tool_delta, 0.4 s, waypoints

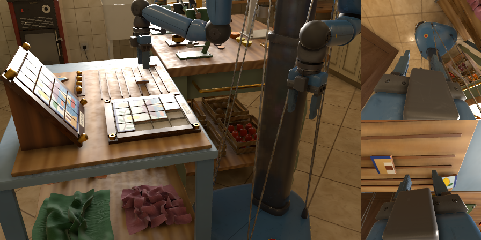R -159 460 1403, -1 100 -1, -39 1 92, 56. L 351 450 916, 0 100 0, -70 0 71, 56. Base. Camera 1399, -1 46 89, 100 1 0

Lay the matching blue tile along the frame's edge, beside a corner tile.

R446580500499499500500 L500500500 B500500500
